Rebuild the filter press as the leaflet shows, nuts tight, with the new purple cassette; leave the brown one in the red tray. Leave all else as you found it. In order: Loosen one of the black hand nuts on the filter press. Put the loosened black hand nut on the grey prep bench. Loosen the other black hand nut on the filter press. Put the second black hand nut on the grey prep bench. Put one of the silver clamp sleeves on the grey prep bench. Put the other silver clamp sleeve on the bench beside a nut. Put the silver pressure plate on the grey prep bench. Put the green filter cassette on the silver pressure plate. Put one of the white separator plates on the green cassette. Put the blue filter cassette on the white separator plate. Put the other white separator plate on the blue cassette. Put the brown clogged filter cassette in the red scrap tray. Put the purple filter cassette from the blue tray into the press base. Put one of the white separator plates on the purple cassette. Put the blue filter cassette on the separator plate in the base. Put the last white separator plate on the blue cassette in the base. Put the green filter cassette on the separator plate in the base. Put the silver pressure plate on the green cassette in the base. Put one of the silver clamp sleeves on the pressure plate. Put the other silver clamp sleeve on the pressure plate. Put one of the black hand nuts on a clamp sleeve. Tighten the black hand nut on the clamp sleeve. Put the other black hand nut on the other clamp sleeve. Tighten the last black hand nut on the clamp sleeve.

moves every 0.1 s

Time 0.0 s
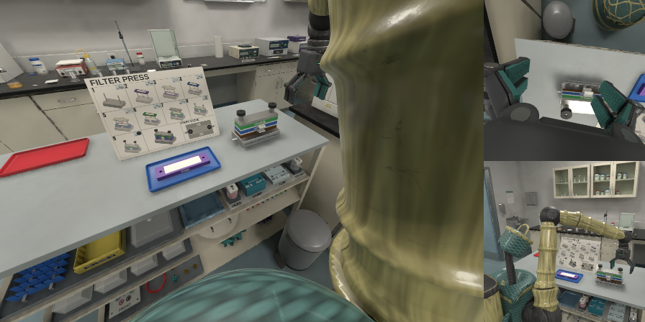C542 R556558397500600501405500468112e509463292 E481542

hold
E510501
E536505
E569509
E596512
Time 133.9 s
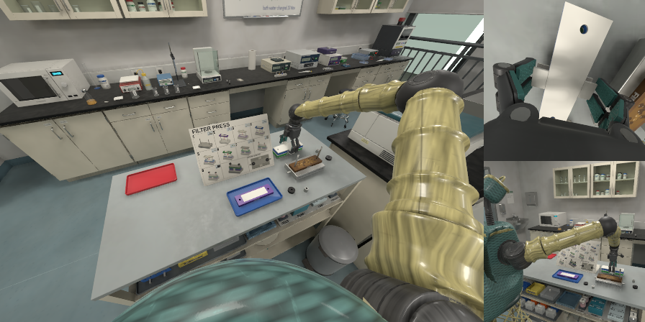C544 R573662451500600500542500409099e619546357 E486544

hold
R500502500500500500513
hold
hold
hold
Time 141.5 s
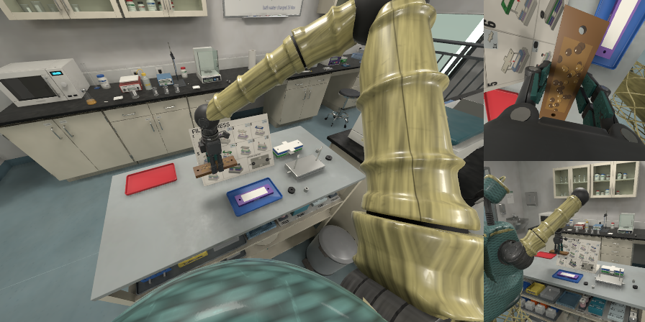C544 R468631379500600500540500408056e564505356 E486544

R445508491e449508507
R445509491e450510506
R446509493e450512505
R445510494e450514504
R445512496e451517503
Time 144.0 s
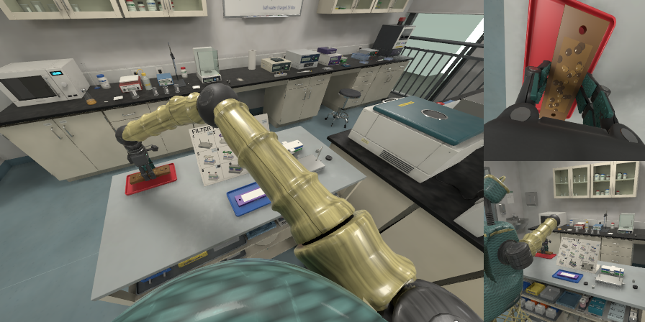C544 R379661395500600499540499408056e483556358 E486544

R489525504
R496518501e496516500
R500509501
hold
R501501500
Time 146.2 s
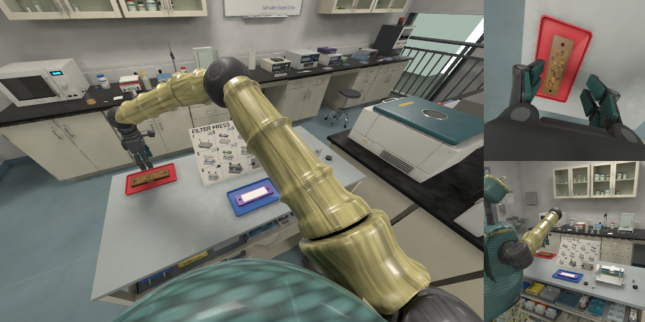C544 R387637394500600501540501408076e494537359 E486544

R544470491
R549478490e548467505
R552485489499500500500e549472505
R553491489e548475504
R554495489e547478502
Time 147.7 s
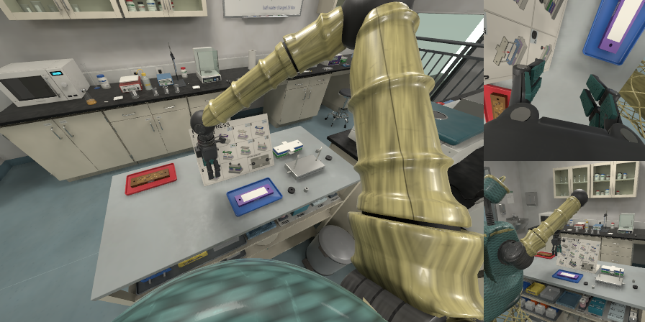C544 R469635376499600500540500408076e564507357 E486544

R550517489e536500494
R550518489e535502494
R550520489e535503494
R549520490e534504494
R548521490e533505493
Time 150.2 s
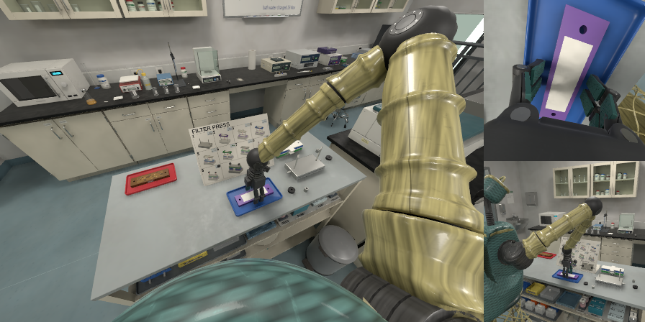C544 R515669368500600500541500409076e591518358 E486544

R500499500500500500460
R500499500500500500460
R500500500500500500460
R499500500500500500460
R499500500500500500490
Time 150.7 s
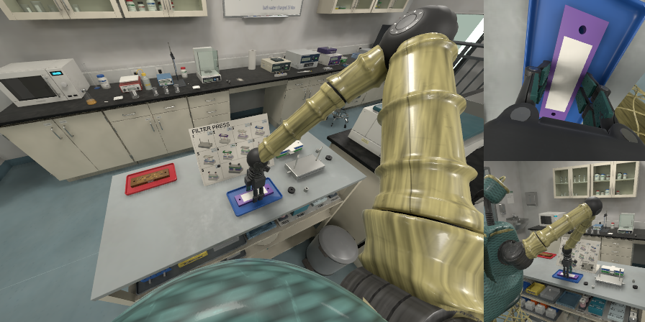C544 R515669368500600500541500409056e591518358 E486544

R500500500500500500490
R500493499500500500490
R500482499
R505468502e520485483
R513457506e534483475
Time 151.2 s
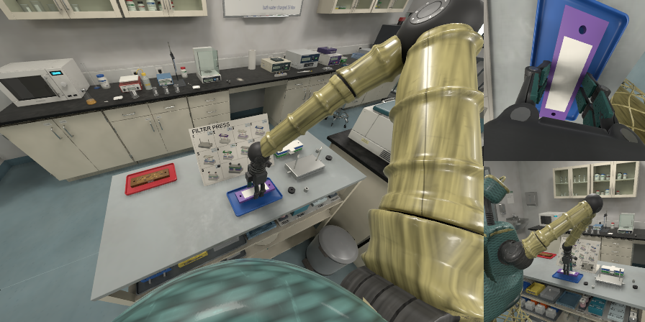C544 R517659368500600500541500409056e595514354 E486544

R524455512e544485469
R533460516e548491467
R539467519e548497467
R542471521e546501468
R544475522e544505469
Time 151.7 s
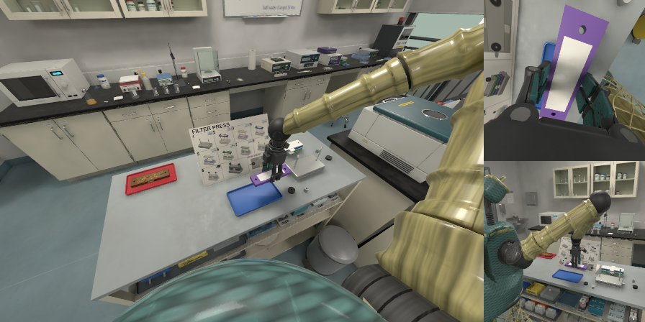C544 R536640377499600500541500409056e620510336 E486544

R546477522e539508471
R547480523e537510472
R548482523e534512474
R548485523e531513476
R549486524e526513478
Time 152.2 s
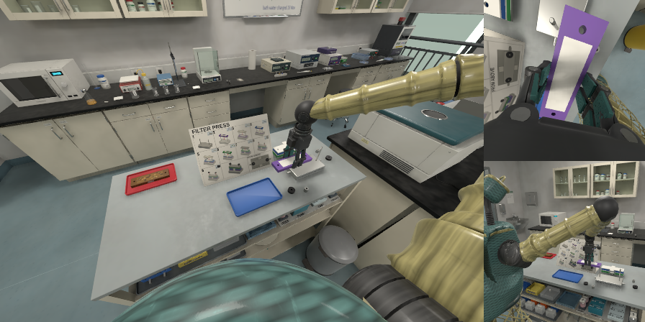C544 R561631389499600500541500409056e641517321 E486544

R549488524e524514480
R549491524e522516483
R550495524e519516486
R550498525e516516488
R543504521e512515493
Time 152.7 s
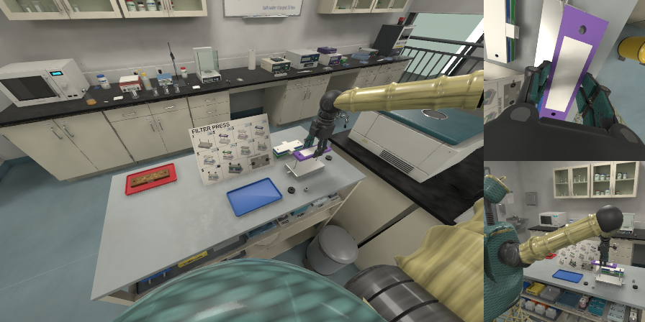C544 R587627402499600500541500409056e653525311 E486544

R531510515e507512498
R519511509e503508502
hold
R501500501
R499499499
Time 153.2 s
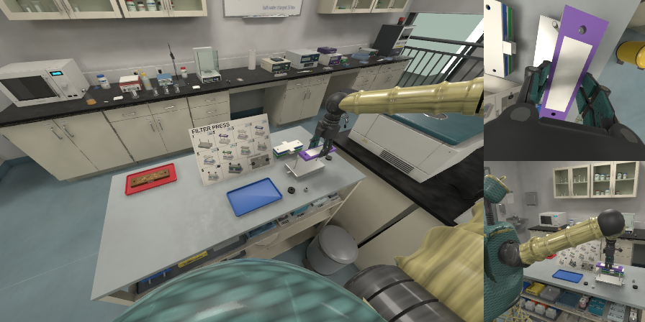C544 R594631405500600500541500409056e655529311 E486544

hold
R497500505
R493500515
R489502520
R489504520
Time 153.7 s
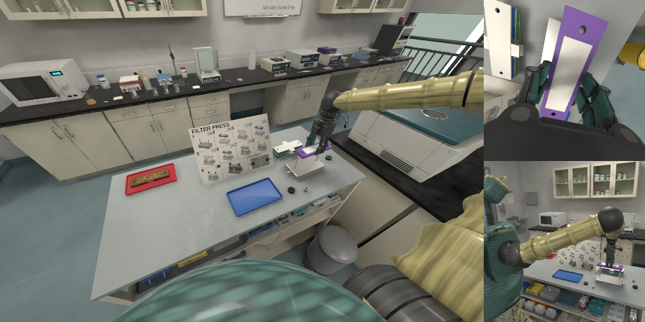C544 R591632411500600499541500409056e651527316 E486544

R492505513
R497505506
R500508501
R500511499e501506503
R499513499e501507504
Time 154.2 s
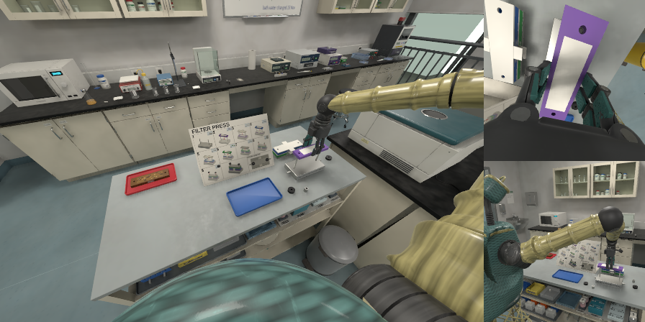C544 R590637414500600500541500409056e647528321 E486544

R499514499e500506504
R499511499
hold
hold
hold
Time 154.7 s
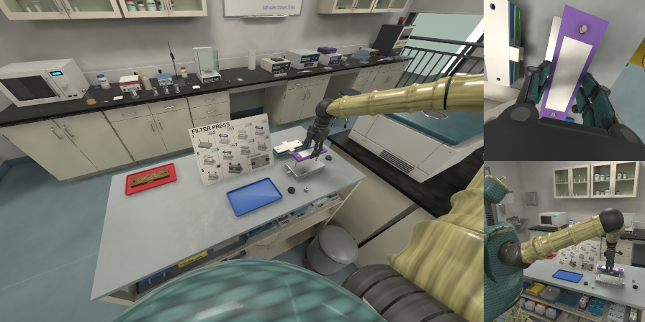C544 R590641414500600500541500409056e647529323 E486544

R500499500
R500501500
R499507500
R499515499
R499523499
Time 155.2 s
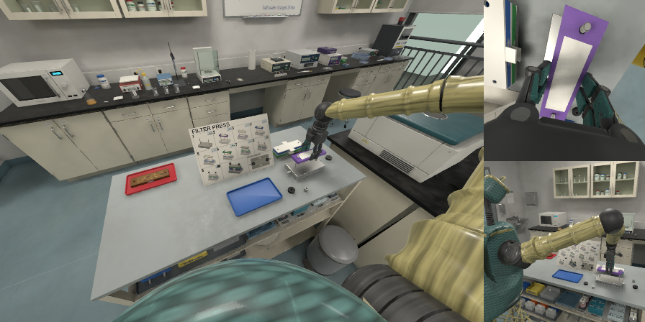C544 R590646414500600500541500409056e647530324 E486544

R500529499e497511511
R500530500e497512511
R500528500e497511510
R499522499e497508508
R499514499e498506506
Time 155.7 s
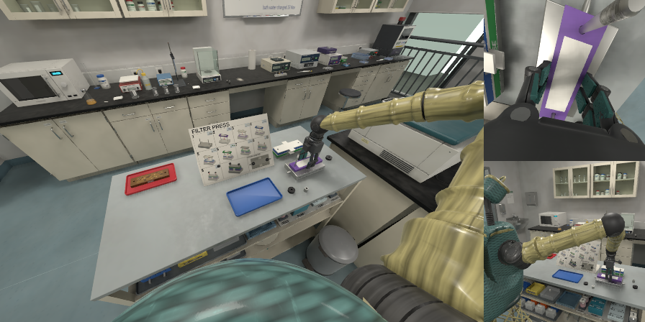C544 R590660414500600500541500409056e645535330 E486544

R499506499
hold
hold
R500503499500500500540
R500503499500500500540
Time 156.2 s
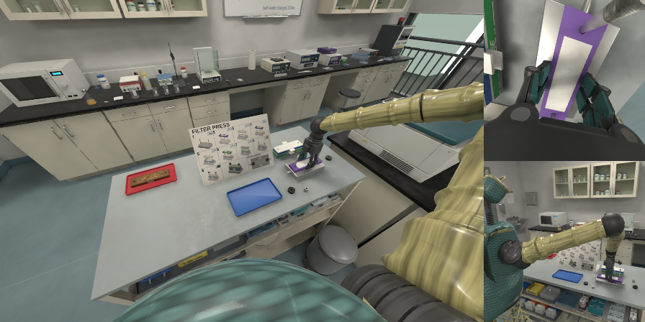C544 R590661414500600500541500409062e645536331 E486544

R499502499500500500540
R499499500500500500540
hold
hold
R499493500
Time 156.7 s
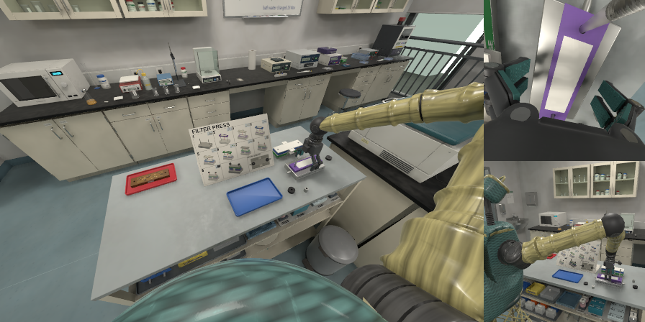C544 R590661414500600500541500409112e644536331 E486544

R499482500
R494475510
R486475527e483492514
R479481542e472495527
R477487549e466498532
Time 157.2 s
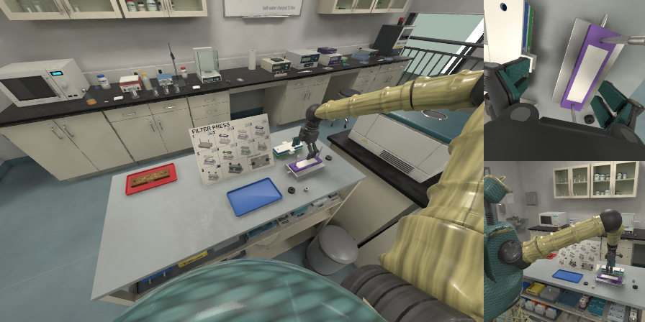C544 R584650427500600499541499409112e638533335 E486544

R477491550501499500500e464502533
R477492548501499500500e464506533
R479494543e467507529
R483496535e474507522
R489498522
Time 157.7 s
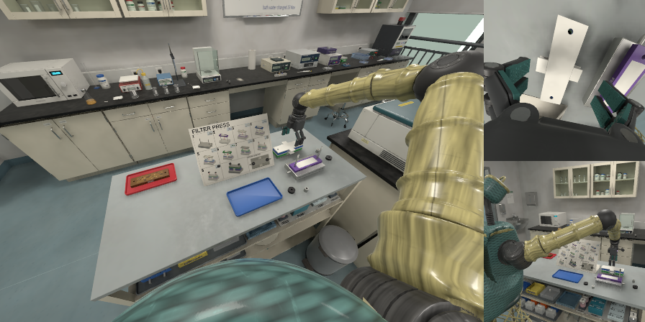C544 R574647449500600499542499409112e620535351 E486544

R496498509
R499499501
hold
hold
R499508500
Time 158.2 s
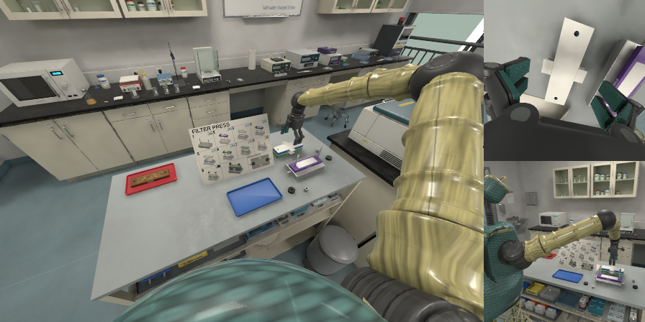C544 R573647451500600500542500409112e618536353 E486544

R499517500
R499526499
R499528500500499500500
R500525499
R500518499
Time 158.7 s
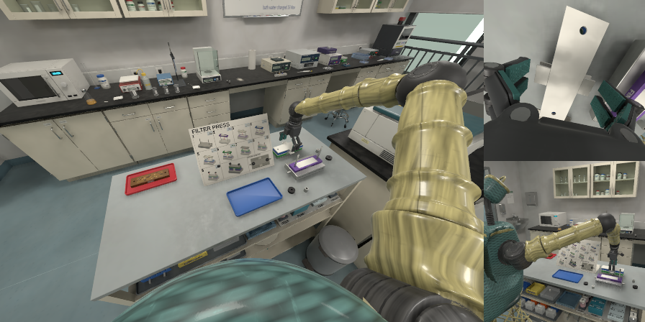C544 R573661451500600499543500410112e616541356 E486544

R500510499
hold
hold
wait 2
R500499500500500500460
R500499500500500500460
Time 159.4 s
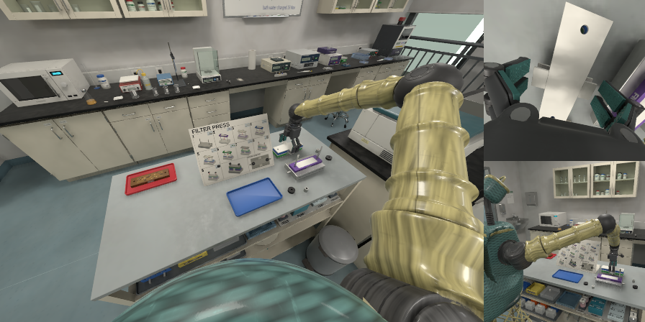C544 R573662451500600500543500410112e616542357 E486544

R499499500500500500460
R499500499500500500460
R499500499500500500490
R499500499500500500490
R500494500500500500490e504501498
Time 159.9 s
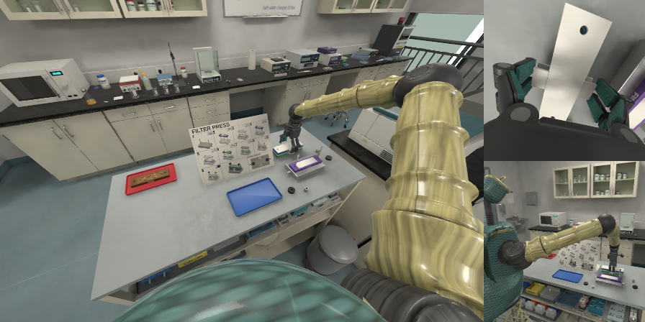C544 R573662451500600500543500410099e616542357 E486544

R500484500
R501470496
R503458491
R507456481500501500500
R513461471e527478471
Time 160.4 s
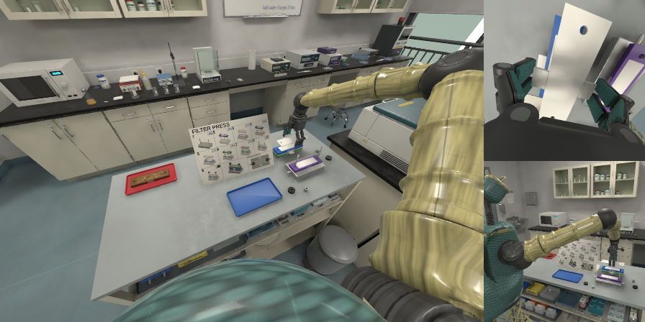C544 R576644445500600501542501409099e622534350 E486544

R517471463e533483466
R520479458e535487464
R520485455e535492463
R520490453e535496462
R521495452e535501461
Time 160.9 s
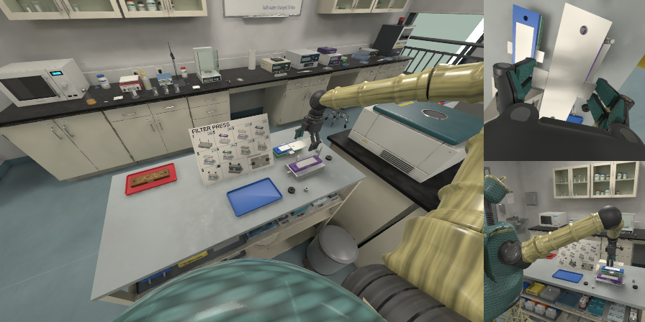C544 R586635422499600501542501409099e641528330 E486544

R522497453499501499500e536505460
R520500458
R515501467
R508502479
R503501491
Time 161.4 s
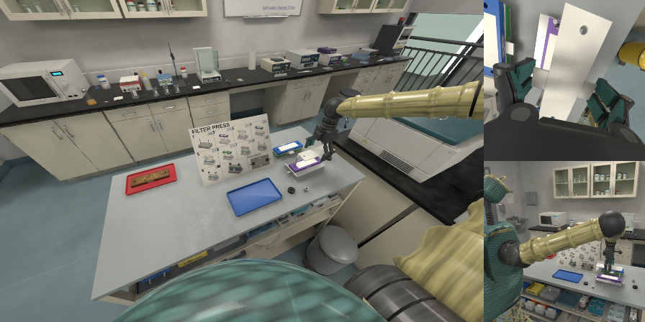C544 R594636405500600501541501409099e655531313 E486544

hold
hold
hold
R495500509
R491501519e486497518
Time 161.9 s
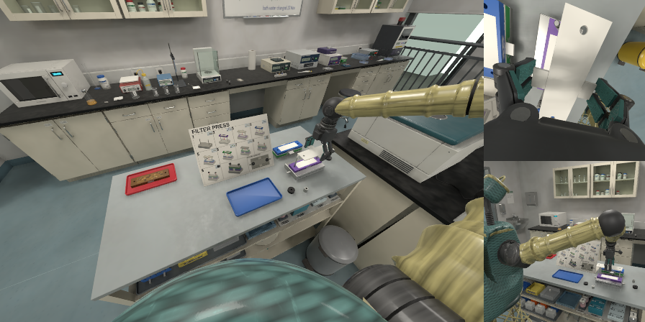C544 R593636408500600500541500409099e653531315 E486544

R489503522
R491505519
R495505510
R499507502
R500509499
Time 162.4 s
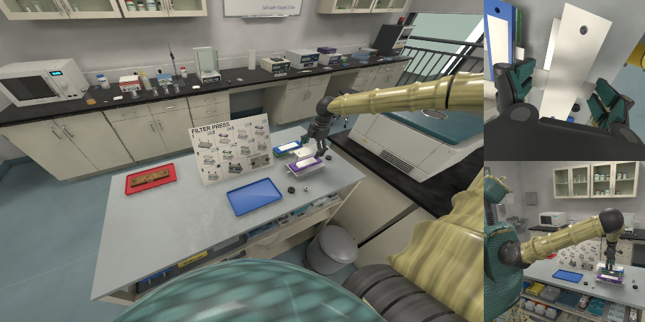C544 R591639414500600500541500409099e648529322 E486544

R500512499
R499515500
R499514500
R499508499
R500503499
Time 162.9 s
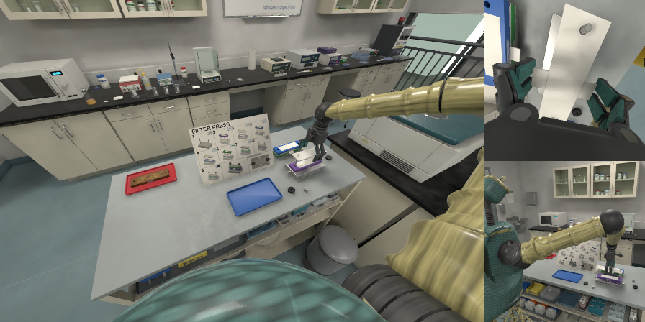C544 R590645414499600500541500409099e647531324 E486544

hold
hold
hold
hold
R500509499e502507503
R499520499
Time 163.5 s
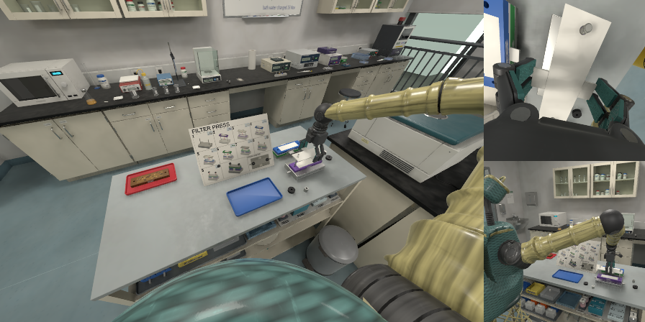C544 R591647414500600500541500409099e647532325 E486544

R499530500
R500532500
R500526499
R499518499e500510505
R499509499e501507502
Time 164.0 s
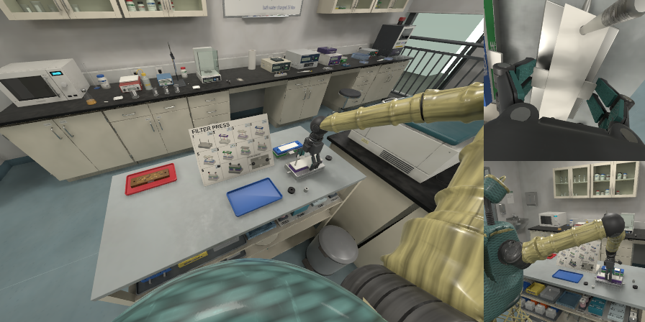C544 R591661414500600500541500409099e645537330 E486544

Re501502500
hold
hold
R500502500500500501513
hold
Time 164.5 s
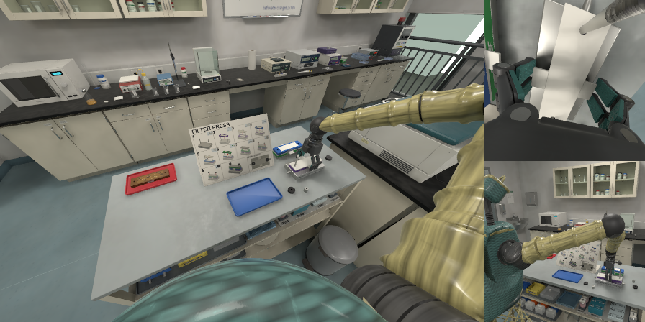C544 R591662414500600500541499409102e645537331 E486544

hold
R499499499
R498497499
R497489502
R495481509
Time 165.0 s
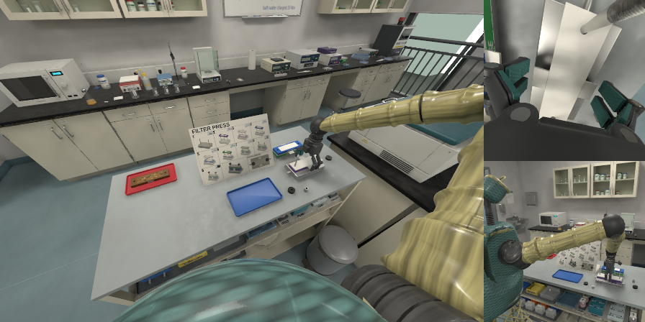C544 R590661415500600500541500409112e645537330 E486544

R489478523
R482480537
R477484545500499500500e468497530
R476488546e468503531
R477490546e466504531
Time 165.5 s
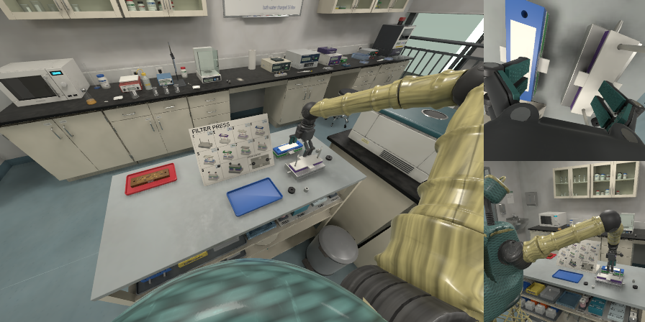C544 R581651434500600499542500409112e632534342 E486544

R478490544e466504529
R481492537501499500500e472505523
R486495527e479505516
R493497514e489503508
hold
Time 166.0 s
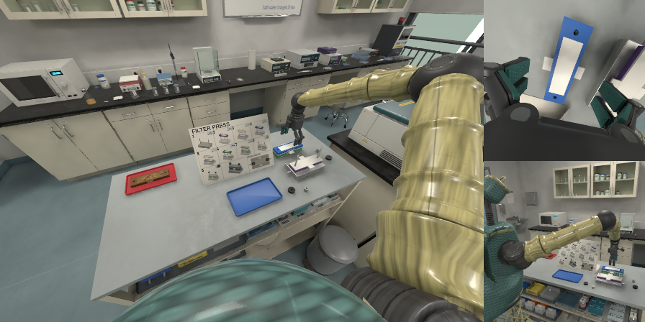C544 R573648451500600499542499409112e619536353 E486544

hold
hold
R499507500500500500464
R500516500
R500524500
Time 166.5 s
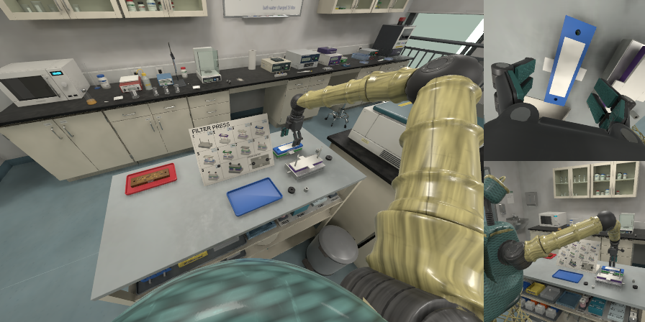C544 R573651451499600500542500409089e618538354 E486544

R500526500
R499522500
R499515500
R499508499
hold
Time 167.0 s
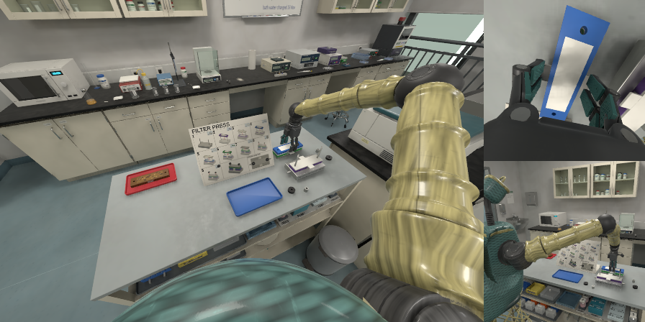C544 R573661451499600500542500409076e616542357 E486544

hold
R500499500
R500499500500500499460
R500500500500500499460
R499500499500500500460
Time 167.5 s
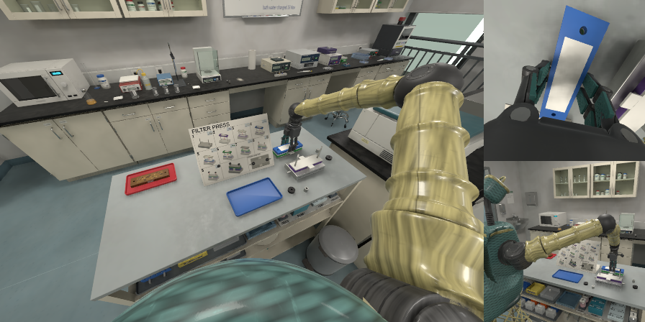C544 R573661451500600500542500409056e616542357 E486544

R500500499500500500490e504503499
R500498499500500500490
R500489500500500500490
R499477498
R503464488
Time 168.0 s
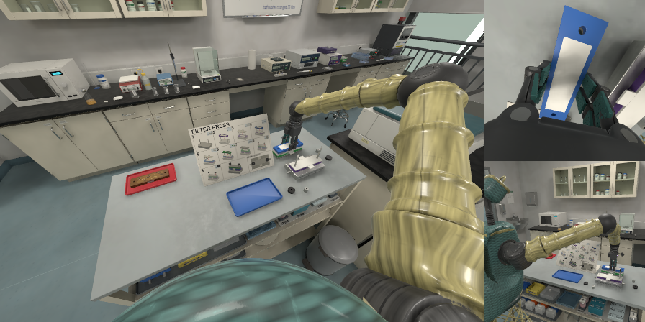C544 R573657451500600500543500409056e617541355 E486544

R509458477
R515460468500501500500e531478468
R518466463
R518471460
R518472459499500500500
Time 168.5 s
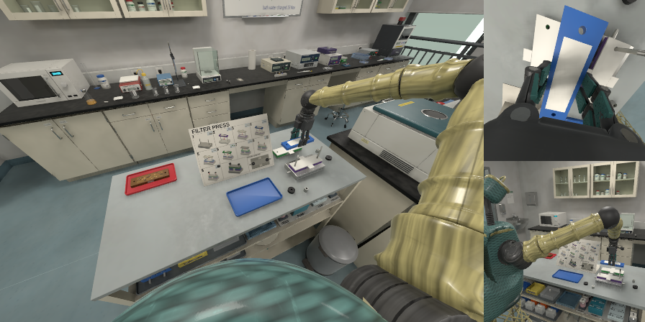C544 R581638434500600501542501409056e633529338 E486544

R519474457e536493459
R520477456e537499458
R521483454e536504457
R521489456499501500500e534508458
R515500465e525510470
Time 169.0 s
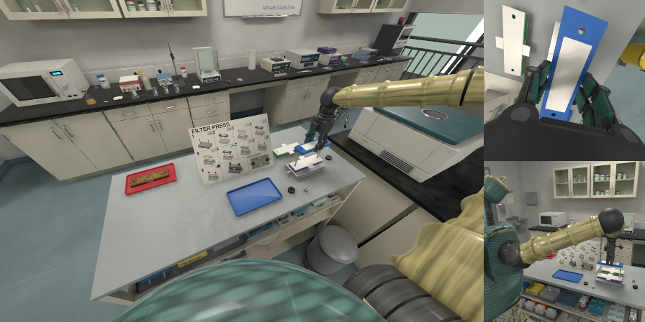C544 R592628411499600501541501409056e652529315 E486544

R509509478e515510485
R504509490
hold
R499499499
hold
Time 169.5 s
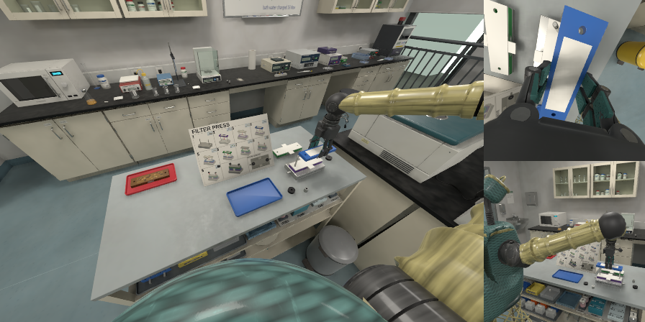C544 R594631405500600500541500409056e656532311 E486544

hold
hold
R496500510
R491501519
R489503521
